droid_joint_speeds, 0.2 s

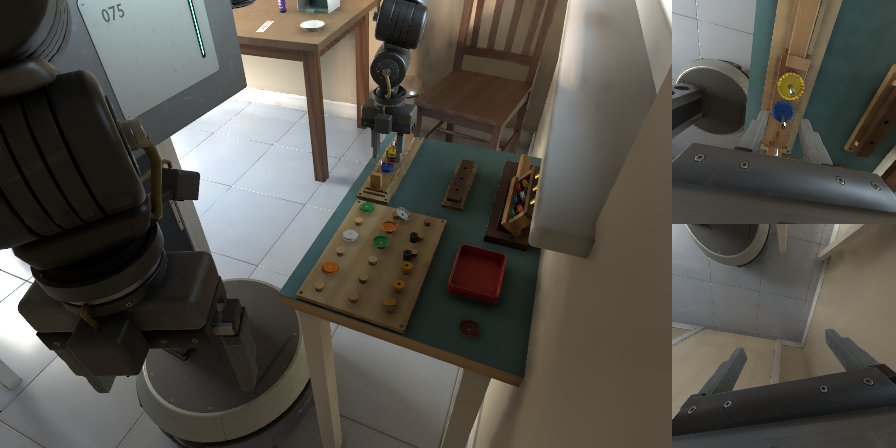R joints 131 47 -126 111 -76 24 -150, 480 -369 272, 0 0 -100, 88 47 0, 110. L joints 96 50 -119 130 -68 -12 81, 380 321 56, 0 0 -100, 100 7 0, 43. Torso joints 691. Camera 696 -455 588, -39 64 -66, 88 48 -5

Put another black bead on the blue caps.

[0.00, -0.01, 0.00, -0.03, 0.00, 0.01, -0.02, 0.00, 0.27, -0.37, 0.10, -0.09, -0.05, 0.36, -0.17, 0.64, -0.004]
